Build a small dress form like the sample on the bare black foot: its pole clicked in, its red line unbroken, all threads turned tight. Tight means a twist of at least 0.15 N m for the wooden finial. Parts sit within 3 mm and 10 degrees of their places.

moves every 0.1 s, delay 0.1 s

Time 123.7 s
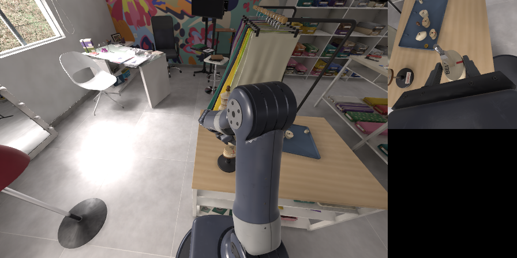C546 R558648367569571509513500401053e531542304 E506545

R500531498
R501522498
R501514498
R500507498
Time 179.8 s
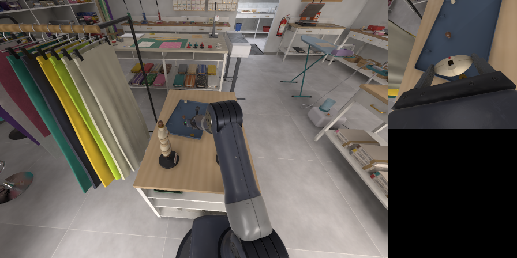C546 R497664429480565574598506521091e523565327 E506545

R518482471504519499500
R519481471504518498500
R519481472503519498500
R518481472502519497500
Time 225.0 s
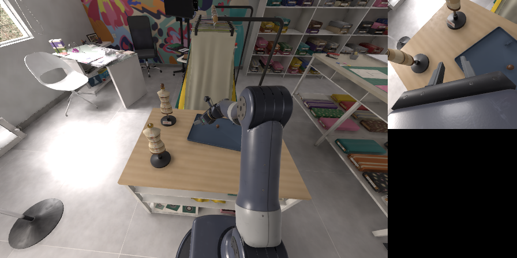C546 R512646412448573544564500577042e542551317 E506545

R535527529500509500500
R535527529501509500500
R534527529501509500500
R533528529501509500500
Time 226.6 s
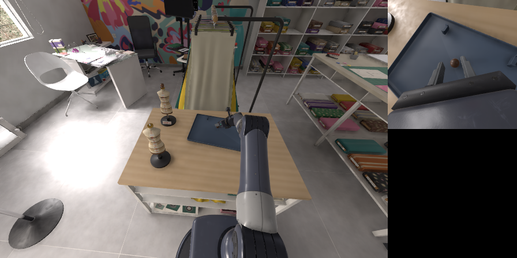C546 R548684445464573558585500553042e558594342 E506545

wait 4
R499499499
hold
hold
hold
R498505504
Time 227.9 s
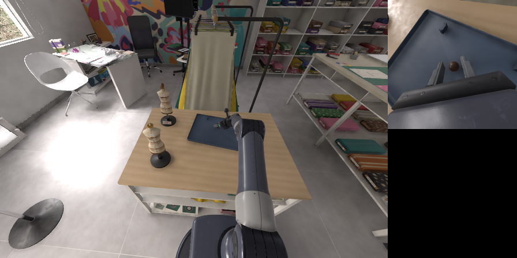C546 R547691448464573558585500553042e557601344 E506545

R500504499
hold
hold
hold
R500499499500500500460
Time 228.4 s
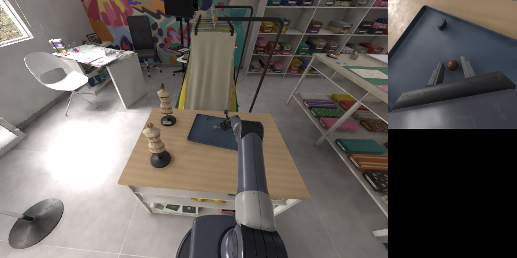C546 R547693448464573558585500553042e557602344 E506545

R501499499500500500460
R501499499500500500461
hold
R500499499
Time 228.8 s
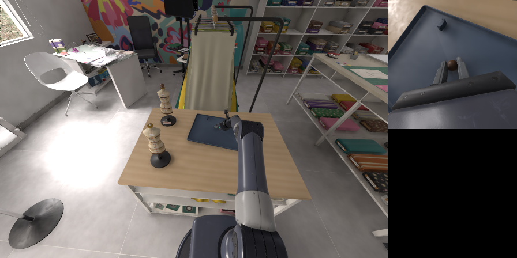C546 R547693448464573558585500553024e557602344 E506545

hold
R500492499
R500480499
R497469497
R491461492
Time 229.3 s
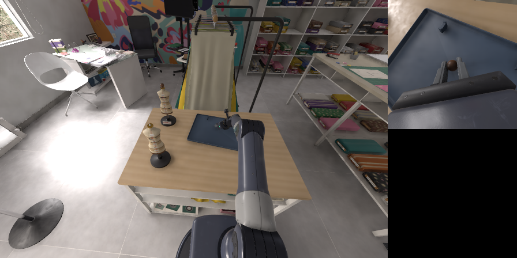C546 R547685448464573558585500553024e556596343 E506545

R483459486500498500500
R475462479500494500500
R469466475500492500500
R466468473499490501500
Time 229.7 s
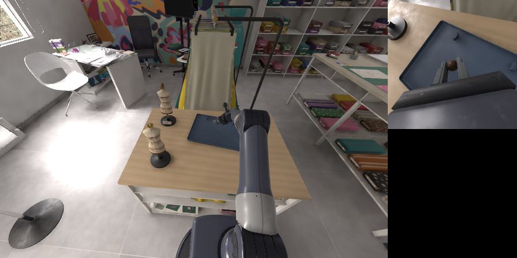C546 R536669440461573556581499558024e552578337 E506545

R466470472499489501500
R465471471500489500500
R465473471500490500500
R464473470500489500500
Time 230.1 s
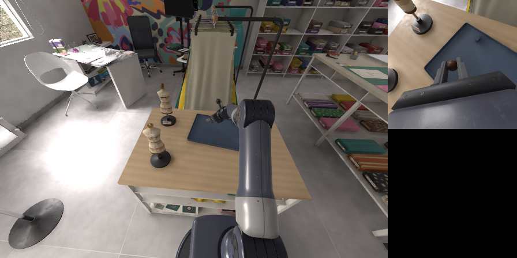C546 R521656427452573549571499570024e546565329 E506545

R465473470500489500500
R464473470499489501500
R464474470499489501500
R465475470500490500500
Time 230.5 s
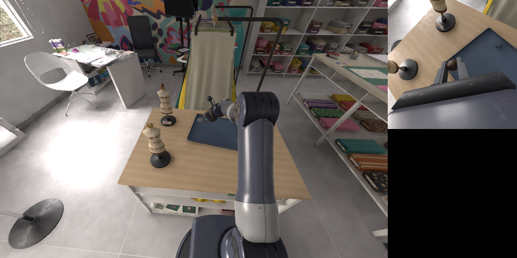C546 R505645414445573540559500581024e540555321 E506545

R464475469500490500500
R464475470500489500500
R464475470500489500500
R464475469500489501500
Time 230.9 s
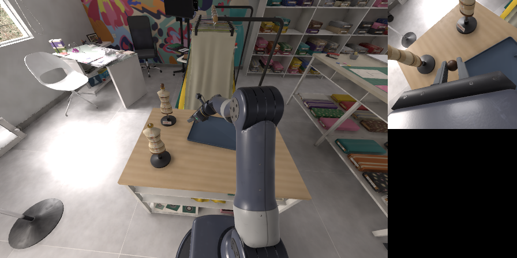C546 R491635403440573533547499588024e535547312 E506545

R465476469500490501500
R465476469499490500500
R464475469499489500500
R464476469500489500500
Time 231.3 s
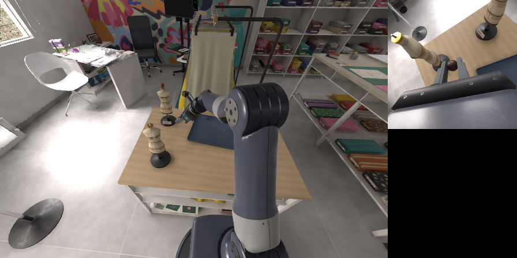C546 R475625390436573522533500594024e530542303 E506545

R465477470500490501500
R467477471500492501500
R471480475500494500500
R478484480
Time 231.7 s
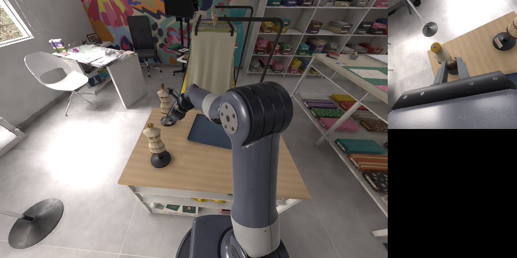C546 R459615377433573513520500598024e527538296 E506545

R486490487
R494495494
R499498498
hold
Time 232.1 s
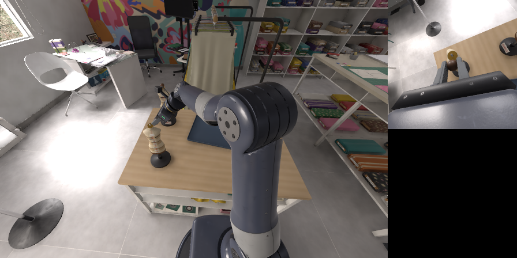C546 R454612372433573512518500598024e526537294 E506545

hold
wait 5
R502500500
hold
hold
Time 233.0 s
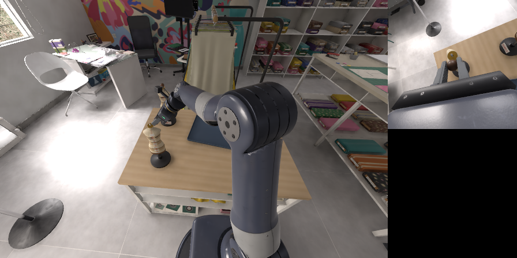C546 R454612372433573512518500598024e526537294 E506545

hold
R494499500
R488499502
R485500503
R485501502
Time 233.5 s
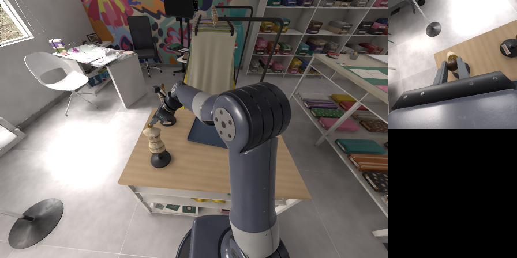C546 R449612373433573512518500598024e524539295 E506545

R488502502
R493503501
R498504500
R500504499
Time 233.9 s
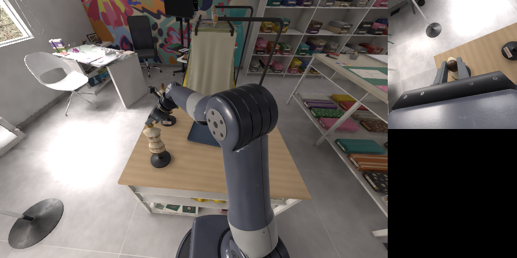C546 R445614374433573512518500598024e522540297 E506545

R501504499
R501505499
hold
hold
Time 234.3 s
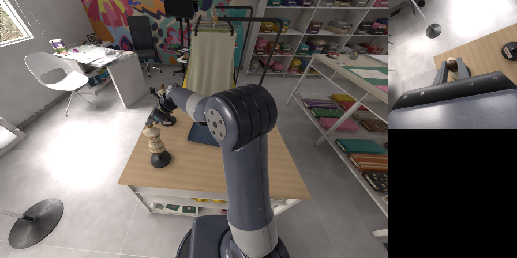C546 R445614374432573513518500598024e521540297 E506545

R501504499
R500502499
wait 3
R500501500
hold
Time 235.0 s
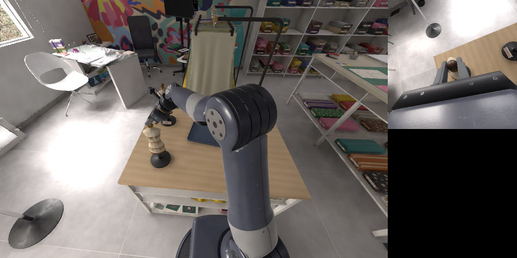C546 R445614374433573513518500598024e521540297 E506545

hold
R500501499
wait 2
R501499499
R501498499
hold
R501498499
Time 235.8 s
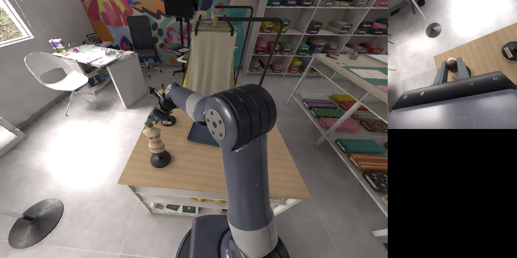C546 R445614374433573512518500598024e521540297 E506545

hold
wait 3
R500500499
hold
R501501499
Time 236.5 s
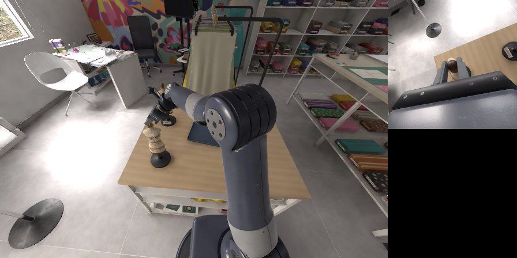C546 R445614374433573512518500598024e521540297 E506545

R502502499
R501503499
R501503500
R501502500
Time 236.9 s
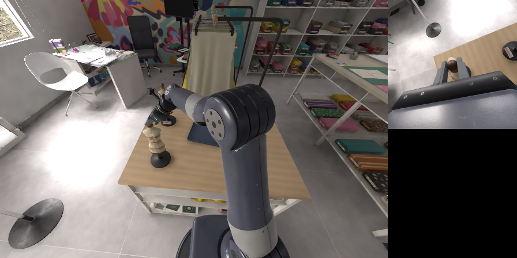C546 R445615374433573512518500598024e521540298 E506545

hold
hold
R501501500500508500500
R501501500500516500500
R501501500500519500500
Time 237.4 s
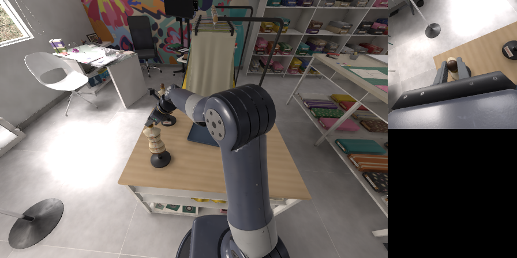C546 R445615374434573518526500597024e521539295 E506545

R502501500500519500500
R502501500500519500500
R502501500500519500500
R502501500500519499500
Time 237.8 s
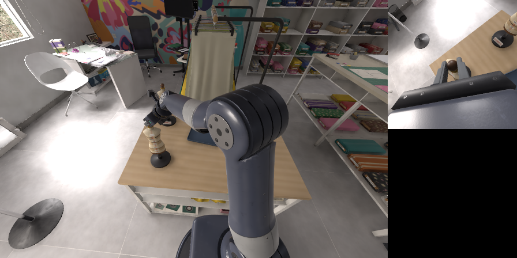C546 R445615375443573538555500583024e521536289 E506545

R502501500500518499500
R502499500500511500500
R501497499
hold
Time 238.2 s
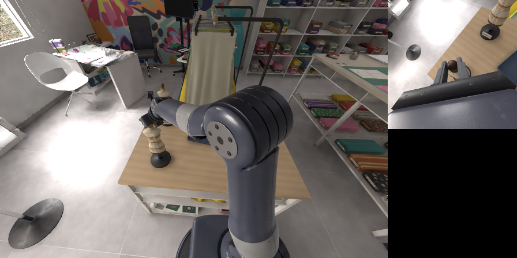C546 R445615375450573547568500573024e521536286 E506545

hold
R501498499
R501499499500500500522
hold
hold
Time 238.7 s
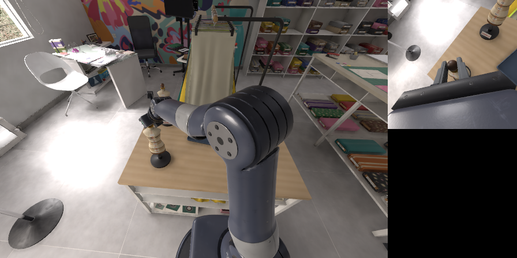C546 R445615375450573547568500573035e520536286 E506545

hold
hold
hold
R501500499499500499500
R502500499495496495500
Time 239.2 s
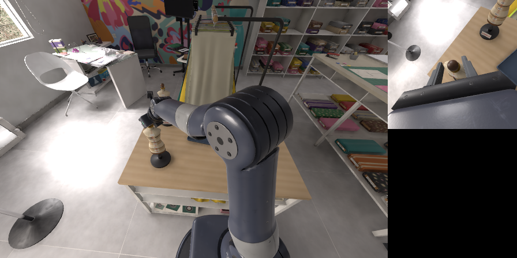C546 R445615375450573547568500573046e520536286 E506545

R502500499492492490500
R502500499490491488500
R502499498490490487500
R502499498490490487500
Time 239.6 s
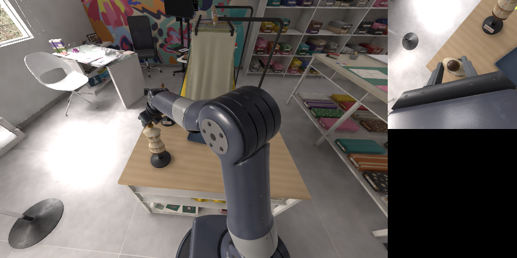C546 R445615374460587529558500582046e517539292 E506545

R502500499491491487500
R502500499492491486500
R502499498492490486500
R502499498492490486500
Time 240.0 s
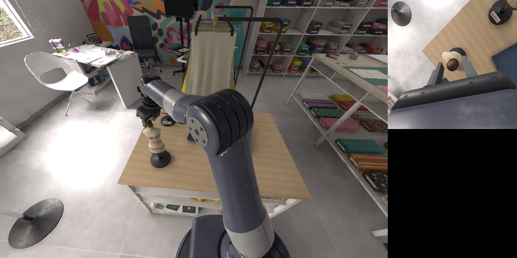C546 R446615374474595514547499588046e510546300 E506545

R502500499493491485500
R502500499494491485500
R502499498495491486500
R502499498497495491500
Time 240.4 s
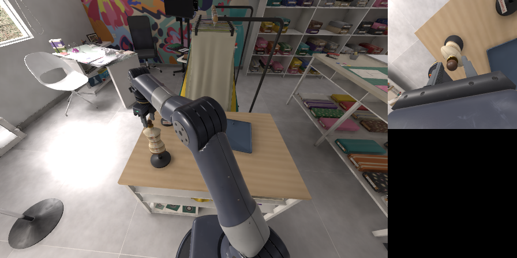C546 R446615374497600501532500595046e502556307 E506545

hold
hold
R501499499500477500500
R501499500499455500500
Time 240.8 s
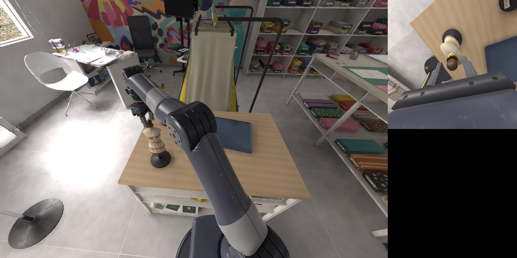C546 R447615374500600500526500596046e500557308 E506545

R501499499499448501500
R501499499500448501500
R501499499500447501500
R500499499500448500500
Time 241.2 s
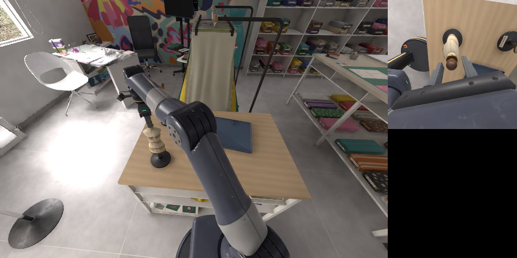C546 R447615374500600500450500587046e500557308 E506545

R501499499500448500500
R501499499499447501500
R501499499499447501500
R501500499500448500500
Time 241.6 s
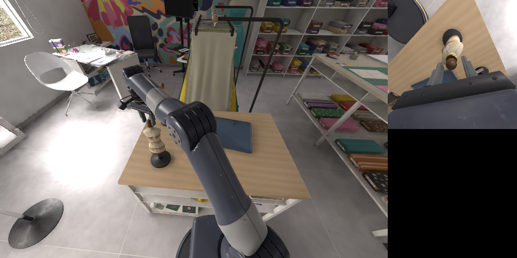C546 R446615374500600500401500514046e500557308 E506545

R501499499500447500500
R501499499500447500500
R501499499500447501500
R501499499499448501500
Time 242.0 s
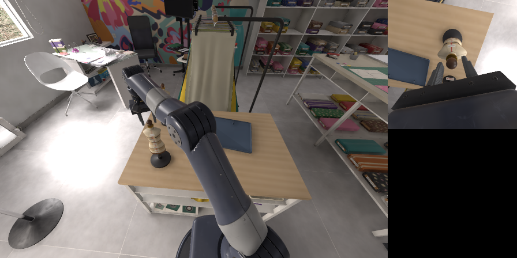C546 R446616374500600500416500446046e500557308 E506545

R501499499499448500500
R501500499500448500500
R501499499500447501500
R501499499500447501500
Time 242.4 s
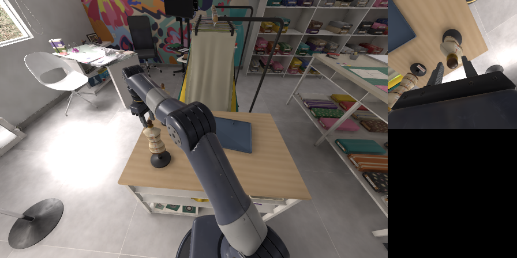C546 R447616374500600500480500402046e500557308 E506545

R501499499500447500500
R501499499500447500500
R501499499500447500500
R501499499500448501500
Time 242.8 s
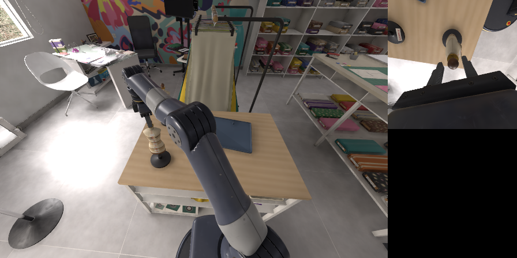C546 R447616374500600500565500424046e500558308 E506545

R501499498499447501500
R501499499500448500500
R501499499500447500500
R501499499500451500500
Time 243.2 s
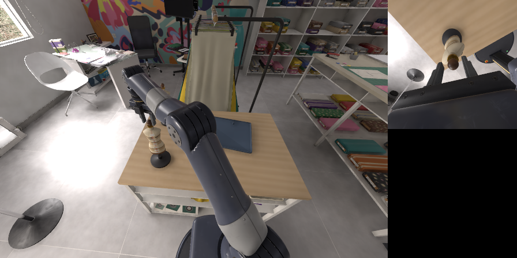C546 R446616373501600500600499494046e500557308 E506545

R501499499500470501500
R501499499500490501500
hold
hold
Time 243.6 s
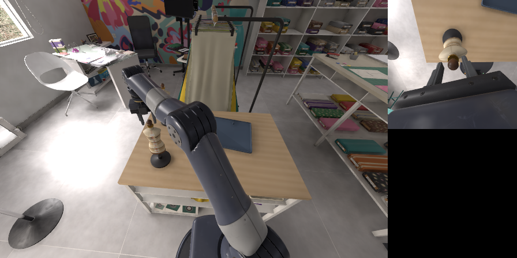C546 R447616374500600500598500521046e500557308 E506545

R502500498500500500490
R502500498500500500460
R502499498500500500460
R501499499500500500464
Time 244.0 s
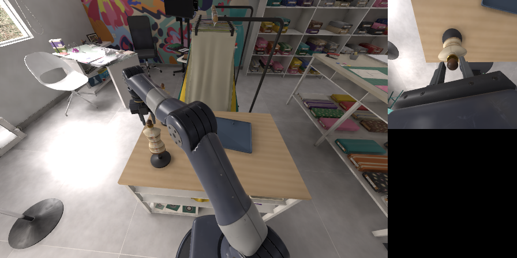C546 R447616373500600500598500521025e501557308 E506545

R501499499
hold
hold
R501499499500504500500
R501499499500523500500
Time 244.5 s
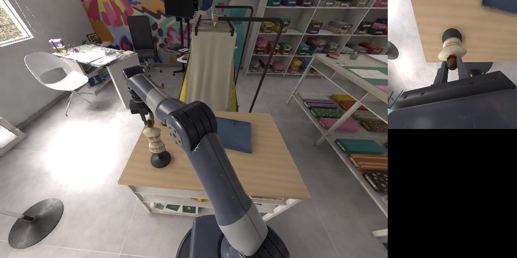C546 R447616373500600500598500519024e501557308 E506545

R501499499500543500500
R501499499501552499500
R501499499501554499500
R501499499500553500500
